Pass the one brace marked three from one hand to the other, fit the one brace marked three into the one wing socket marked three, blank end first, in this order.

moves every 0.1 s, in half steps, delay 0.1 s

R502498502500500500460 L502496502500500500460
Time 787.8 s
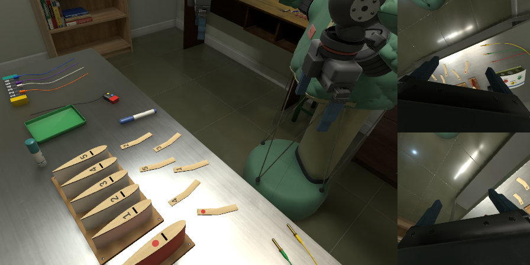C544 R509601483500600500508500400110e517562608 L567586360500600500508500400110e691539336

R501500496500498500460 L496496503500502500460
R498506484500494500460 L488496504502504502460
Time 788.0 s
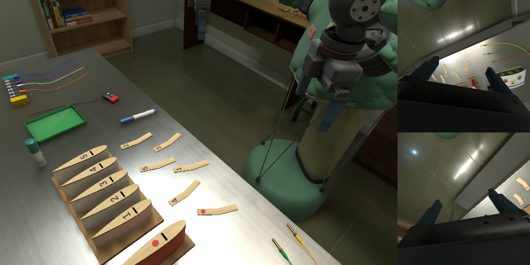C544 R509601483500600500508500400110e517562608 L567586360500600500508500400110e691539336

R491514461500486500500 L471496506506506501460
R485526435500480500500 L450496507510510501460
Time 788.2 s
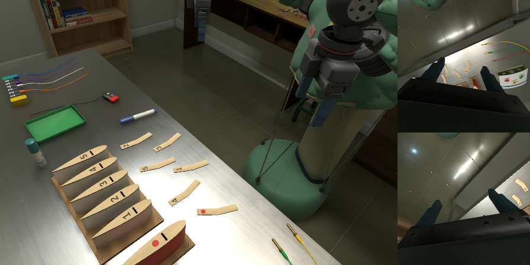C544 R509602480500600500511500401110e516562606 L565586360500600501506501400074e690540335

R484530425500476500460 L439498508510514503464
R485528431498478500460 L439496508510516503500
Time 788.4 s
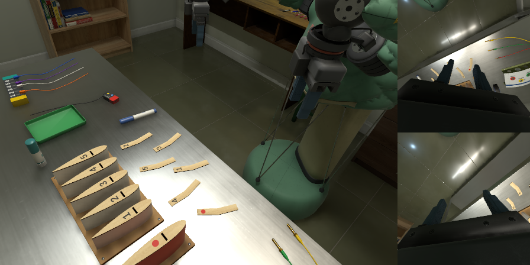C544 R507605472501600500520500402076e514564600 L558586361500600505502505400035e684543332

R488522441498480502463 L443492510510514503500e421548468
R491520447498482502500 L445490513511514505500e422548472
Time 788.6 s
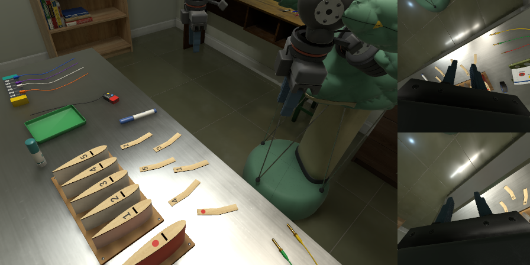C544 R505609465501600500527500404037e512567592 L551586361500600509496509401031e676547329

R493520448498482502500 L445492511511514505500e427530481
R491520449500482500500 L446494507510514503500
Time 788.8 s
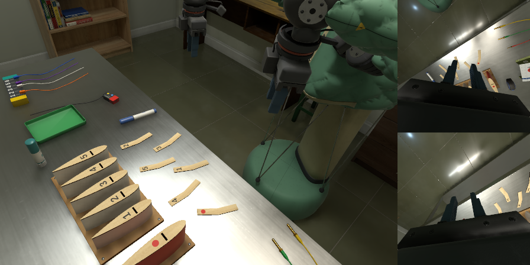C544 R504611459500600500534500406032e511568586 L545585362499599513491513401031e669552326

R489520451500484500500 L446496507510512503500
R489522447498482500500 L441494510512514502500
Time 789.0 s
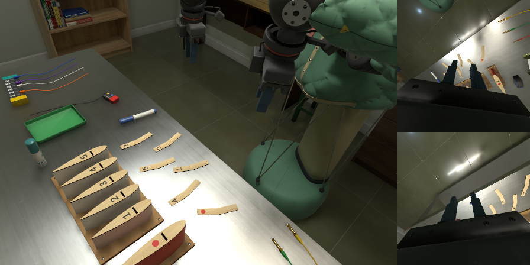C544 R502614453501600500540500408032e511570580 L539585363499598517486517402031e663552326

R488526439498480502500 L435494513513516504500
R485530433500478502500e501516417 L429494511513516504500
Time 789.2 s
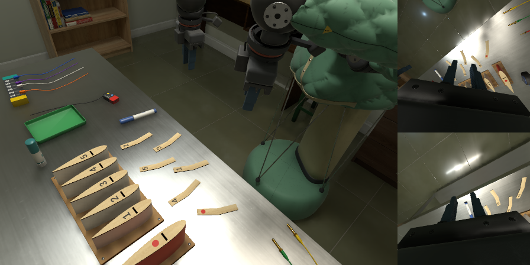C544 R501616447501600500547500411032e510572575 L532585363500598522480522404031e658548327

R484532427500476500500 L421496513515518504500
R484534421498474500500 L415496513517520504500
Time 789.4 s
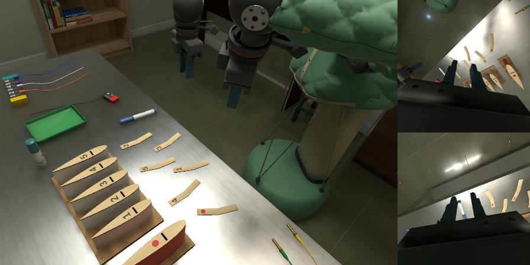C544 R499620439500600501554500416032e510573567 L524585364501596527474526407031e651543329

R483542416498472500500 L407496516519522506500
R481544416498472502500 L403498517519522506500
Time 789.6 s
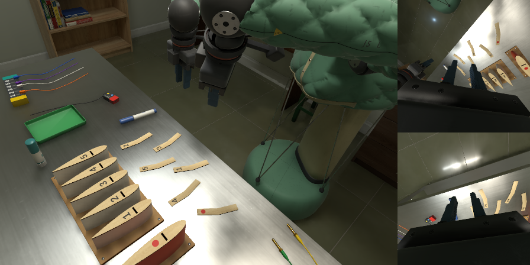C544 R497625430501600500562500422032e511575558 L514585366502594533467532411031e642538331

R482548414498470502500 L404502519519522506500
R482552414498468502500 L404506523519524506500
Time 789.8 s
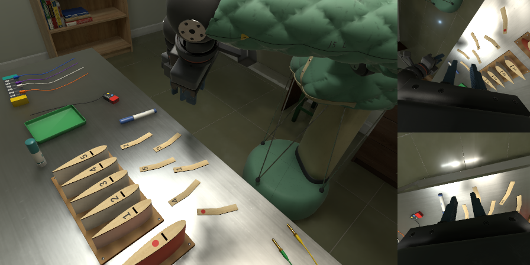C544 R494630421501600500570500429032e512578549 L504585367504592539459537417031e632535334

R485560421500472502500 L415514525517522506500
R488566441500484502500 L437524531513516504500
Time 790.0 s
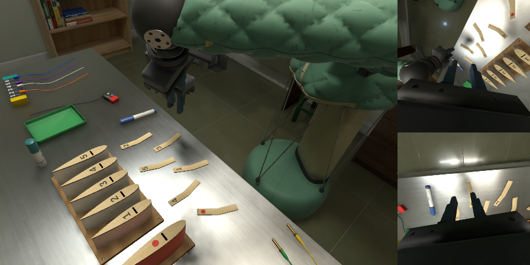C544 R492636411501600500578500437032e514582539 L493586369506589545451542424031e620534338

R493558465498494502500 L465528529508510503500
R498536486 L489520522
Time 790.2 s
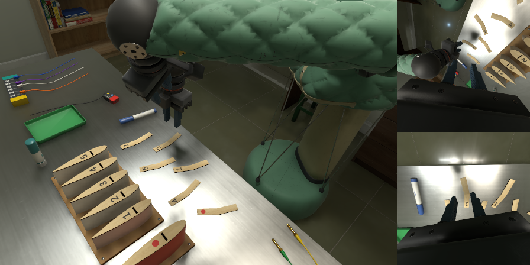C544 R491644405500600501581500441032e516586531 L487590372508587549447545428031e612534340

R504516497 L502510516
R503502504 L505502509
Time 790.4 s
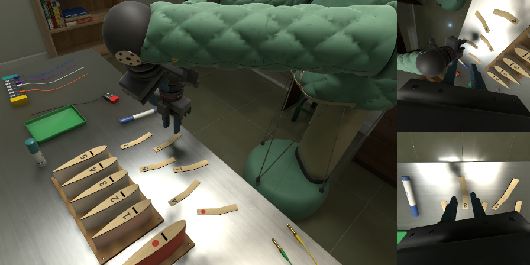C544 R491647404500600500581500441032e517588529 L486593374508586550446546429031e610535341

R503500504
hold
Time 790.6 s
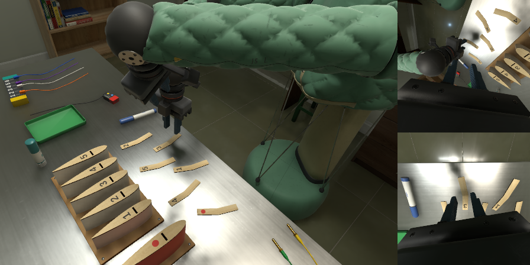C544 R491648405500600500581500441032e516589529 L487593375508587549446545429031e610536340

hold
hold
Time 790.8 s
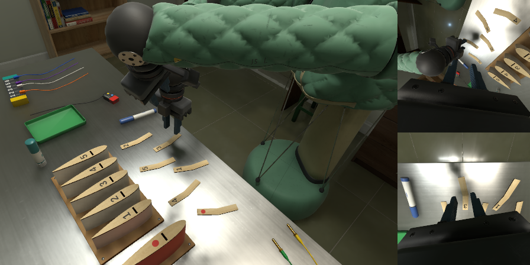C544 R491648404500600500581500441032e516589529 L486593375508587549446545429031e610536340

R502496502
hold
hold
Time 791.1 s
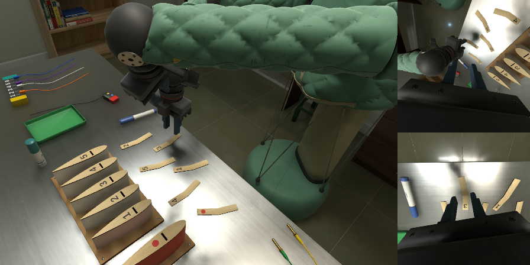C544 R491648404500600500581500441032e516589529 L486593374508587549446545429031e610536340

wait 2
R503494504 L504494503
L505492505
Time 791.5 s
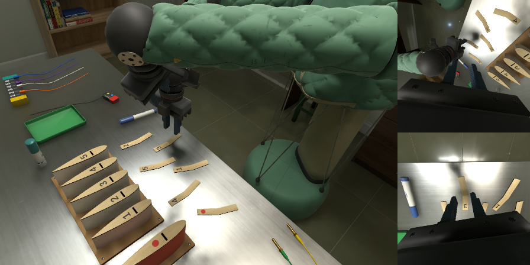C544 R491648404500600500581500441032e516589529 L486593374508587549446545429031e610536340

R504494503
hold
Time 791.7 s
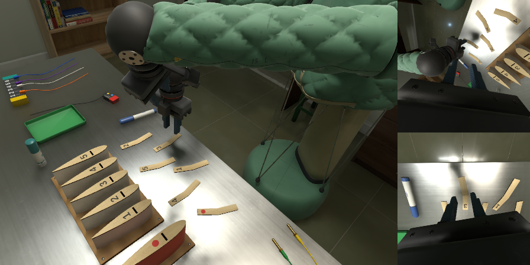C544 R491648405500600500581500441032e516589530 L487593375508587549446545429031e610535340

hold
hold
R502508502500498500500
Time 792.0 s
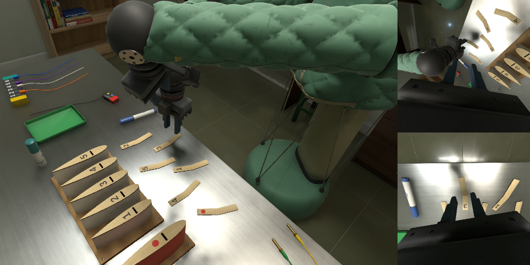C544 R491648405500600500581500441032e516589530 L487593375508587549446545429031e610535340

R502522500
R502538500
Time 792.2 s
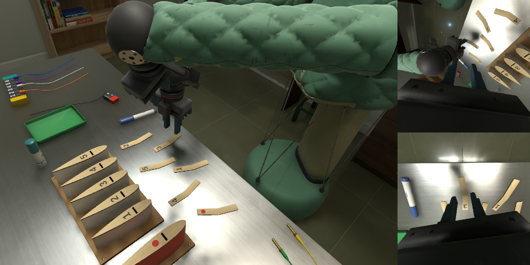C544 R491648404500600500581500442032e516589529 L487593375508587549446545429031e610535340

R502544502
R502540502
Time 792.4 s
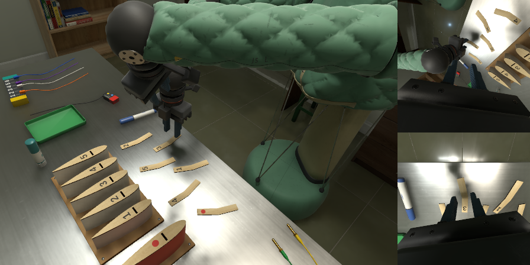C544 R491652404500600500581500442032e516591529 L487593375508587549446545429031e610535340

R502526502
R502514502
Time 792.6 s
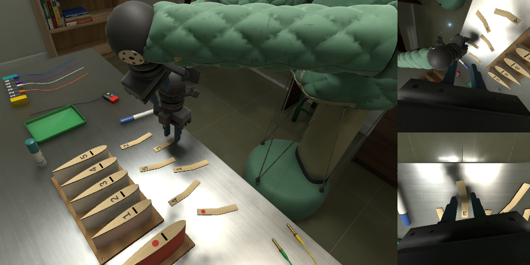C544 R491658404500600500581500442032e517594529 L486593375508587549446545429031e610535340

R503506504
hold
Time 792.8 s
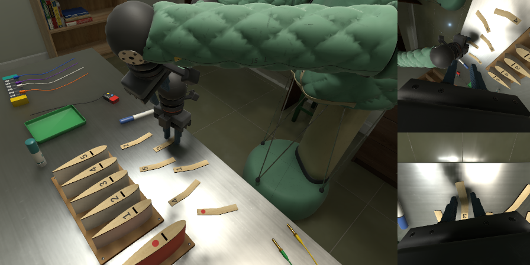C544 R491660404500600500581500442032e517595529 L487593375508587549446545429031e610535340

hold
R502498502500500500468
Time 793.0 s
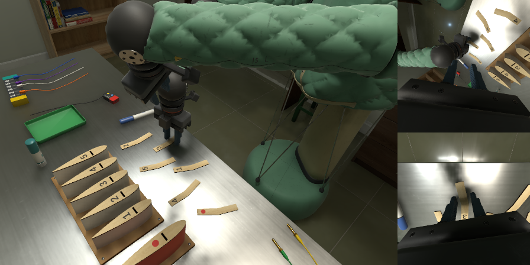C544 R491660404500600500581500442032e516595529 L487593375508587549446545429031e610535340

hold
hold
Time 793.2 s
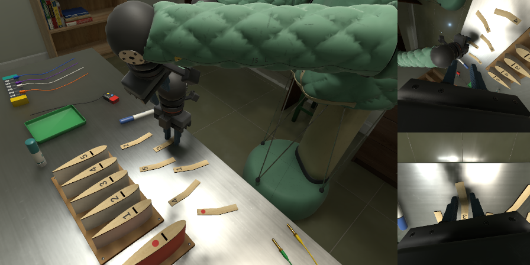C544 R491660404500600500581500442019e517595529 L487593375508587549446545429031e610535340

hold
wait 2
R501492504
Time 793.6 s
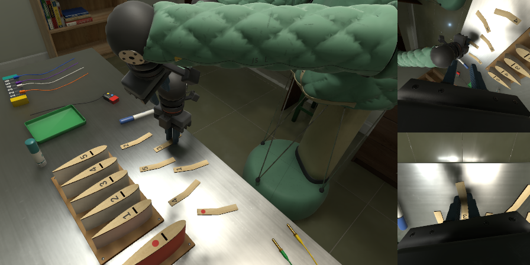C544 R491660404500600500581500442017e517595529 L487593375508587549446545429031e610535340

R500482502498498500500
R500470500493498507500
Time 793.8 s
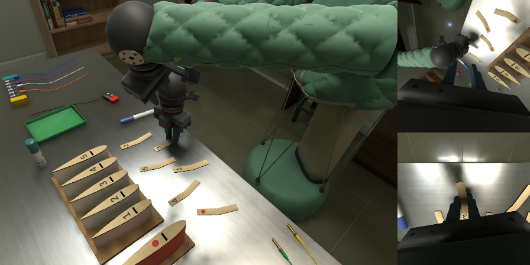C544 R491659404500600500581500442017e517595529 L486593375508587549446545429031e610535340

R500462498486496514500
R499458496478494519500
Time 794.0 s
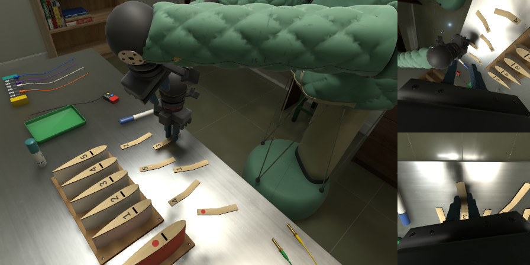C544 R491656404497600497582501443017e516594530 L486593375508587550446545429031e610535340

R497458494473494524500
R497458492471494526500
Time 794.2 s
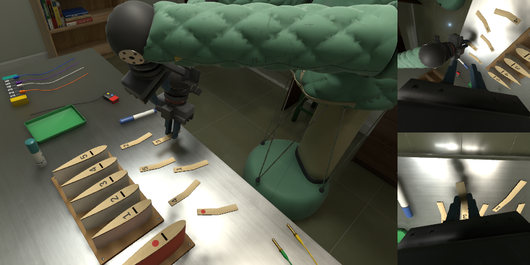C544 R490652403489599488583502444017e515591534 L487593375508587549446545429031e610535340

R497460492471494526500
R499460490471494526500
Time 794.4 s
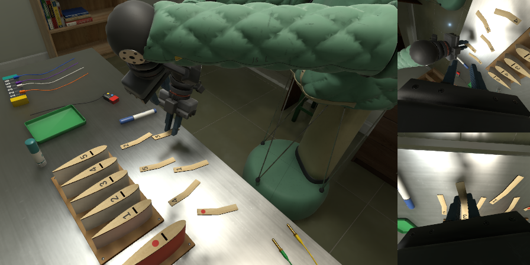C544 R490648402480595477584505446017e513589540 L487592375508587549446545429031e610535340

R498460488471494526500
R500458488473494526500
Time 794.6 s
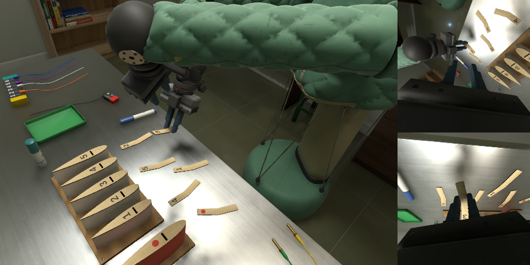C544 R489644401471590467585508447017e512588545 L487593375508587549446545429031e610535340

R502458488473492526500
R502458486471492526500
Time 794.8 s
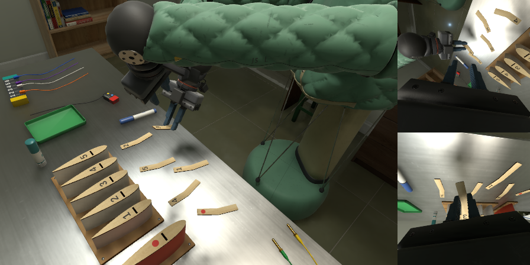C544 R489640399464583458585511448017e511587548 L487593375508587549446545429031e610536340

R502458484471494526500 L502498502
R506460481471494526500 L503508508
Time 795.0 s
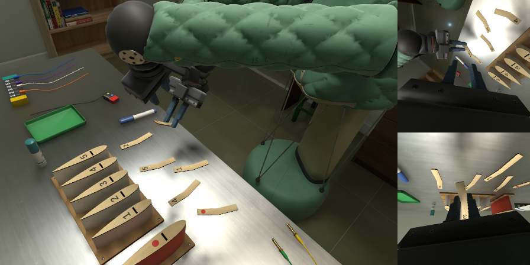C544 R489636397458575449585513449017e511586552 L487593375508587549446545429031e610536340

R506460481471494526500 L506522515
R506462481473494526500 L508542527
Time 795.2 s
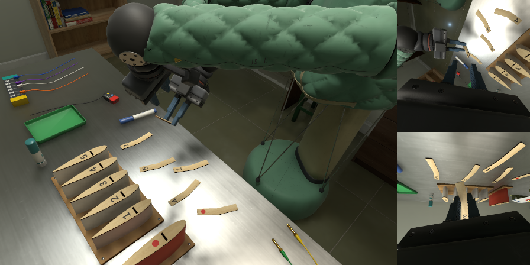C544 R490632395452564440585516450017e510587554 L487594376508587549446545429031e610536340

R506466483477494523500 L506552533
R507474489482496517500 L506548529
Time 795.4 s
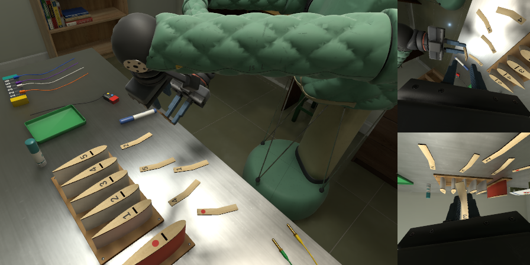C544 R490628393448554434584519450017e510590555 L487600379508587549446545429031e610537340

R505482495489498510500 L505530520
R504488497495498505500 L504512512
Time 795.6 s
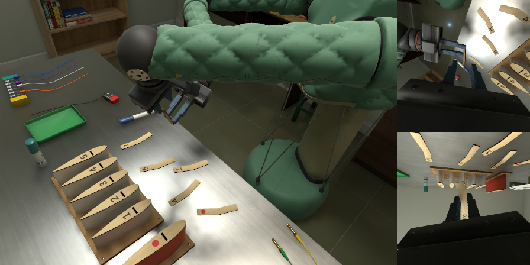C544 R490626392446548430584521450017e510592556 L487605381508587549446545429031e609538339

hold
hold
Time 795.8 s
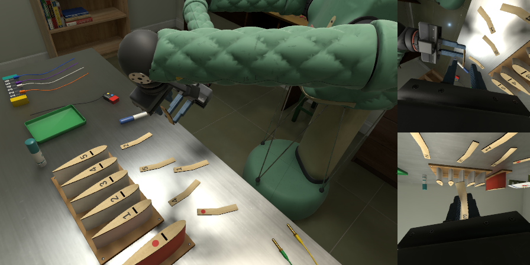C544 R490625391446546429584521450017e510593556 L488606382508587549446545429031e609539339

R503498504 L502496502
hold
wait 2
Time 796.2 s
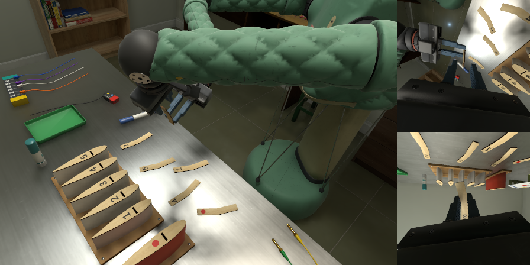C544 R491625391446546429584521450017e510593556 L487606382508587549446545429031e609539339

L504510512
L503526520e473506508
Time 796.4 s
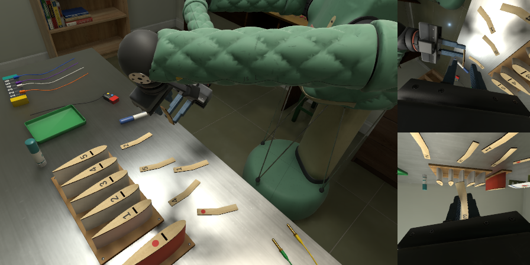C544 R491625391446546429584521450017e510593556 L487606382508587549446545429031e609539339

L503538526e471508508
L506542529e471512506
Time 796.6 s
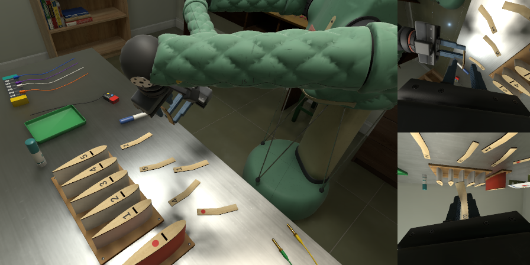C544 R491625391446546429584521450017e510593556 L487610384508587549446545429031e608539339

L505532522
L506514513
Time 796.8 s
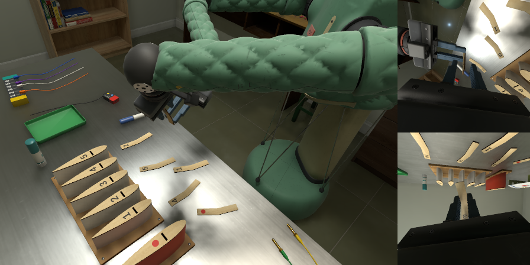C544 R490625391446546429584521450017e510593556 L488615387508587549446546429031e607540339

L505502507
hold
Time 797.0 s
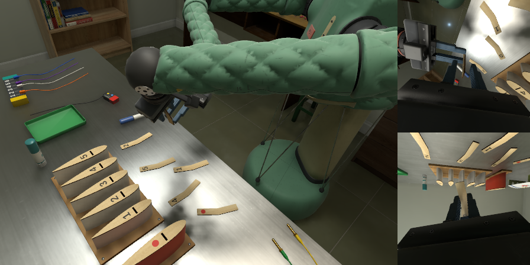C544 R490625391446546429584521450017e510593556 L488616388508587549446545429031e607540339

hold
L502496502500500500470
hold
